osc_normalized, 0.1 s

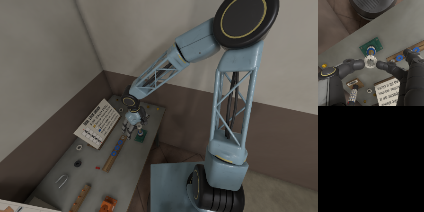R 427 315 138, -1 0 -100, -60 80 1, 27, tips 0 -28 158, 30 94 176, 0 23 160, -30 95 176. Base. Camera 18 200 820, 64 -3 -76, -4 -100 0

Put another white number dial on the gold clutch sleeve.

[0.000, 0.000, -0.050, 0.000, 0.000, 0.000, 0.83, 0.000, 0.000, 0.000, 0.000, 0.000, 0.000, 0.000, 0.000, 0.000, 0.000, 0.000, 0.000, 0.000, 0.000, 0.000]
